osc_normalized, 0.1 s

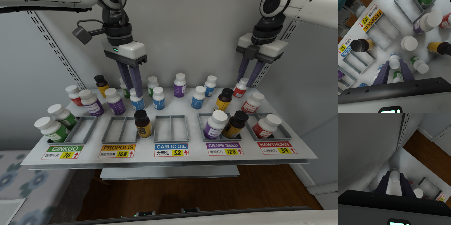R 556 -353 81, 11 -21 -97, -88 -47 0, 36. L 498 104 89, 0 0 -100, 60 80 0, 37. Base. Head -3 48. Camera 149 -5 351, 67 -4 -74, -6 -100 0

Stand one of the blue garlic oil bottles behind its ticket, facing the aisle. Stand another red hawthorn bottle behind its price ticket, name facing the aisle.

[0.001, -0.001, 0.044, 0.000, 0.000, 0.000, 1.00, 0.001, 0.000, 0.045, 0.000, 0.000, 0.000, 1.00, 0.000, 0.000, 0.000, 0.000, 0.000]
